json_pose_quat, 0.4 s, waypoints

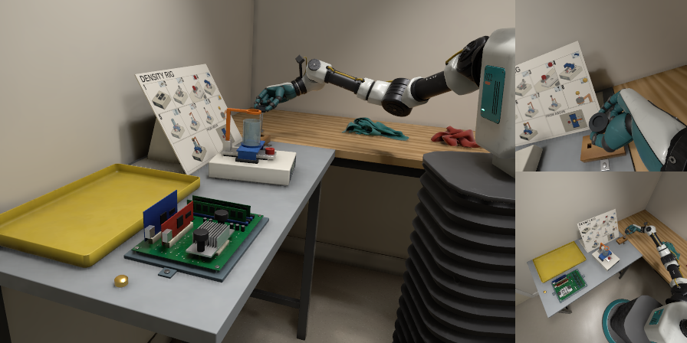R 593 -576 130, 49 66 -57, 80 -60 0, 22, tips 15 20 124, 16 71 125, 6 44 65, -10 41 57, -21 41 52. Base. Camera 522 876 396, 5 -94 -33, -100 -7 4
{"arm": {"position": [0.593, -0.576, 0.130], "rotation": [0.209, -0.793, -0.397, -0.412], "gripper": 0.022, "thumb": [0.015, 0.020, 0.124], "index": [0.016, 0.071, 0.125], "middle": [0.006, 0.044, 0.065], "ring": [-0.010, 0.041, 0.057], "little": [-0.021, 0.041, 0.052]}, "base": [0.000, 0.000, 0.000]}

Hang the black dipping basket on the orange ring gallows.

{"arm": {"position": [0.594, -0.571, 0.136], "rotation": [0.209, -0.792, -0.397, -0.413], "gripper": 0.007, "thumb": [0.016, 0.038, 0.120], "index": [0.017, 0.055, 0.121], "middle": [0.006, 0.044, 0.063], "ring": [-0.010, 0.042, 0.057]}}
